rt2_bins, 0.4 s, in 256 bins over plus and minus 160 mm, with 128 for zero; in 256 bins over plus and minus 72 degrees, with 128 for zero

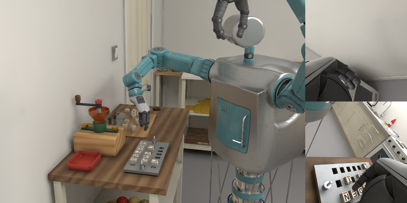R 422 -251 952, 0 -1 -100, 8 100 -1, 16, tips 15 25 124, 15 69 125, 6 44 74. L 451 300 1406, 0 0 -100, -100 0 0, 45, tips 15 -17 124, 21 -77 125, 4 -77 125. Base. Camera 985 899 1471, -45 -84 -30, -89 47 1

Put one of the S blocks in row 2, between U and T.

0 115 74 130 128 128 98 211 128 128 128 128 128 128 128 128 128 128 128 128 128 128 128 136 128 128 128 128 128 128 128 128 128 128 128 128
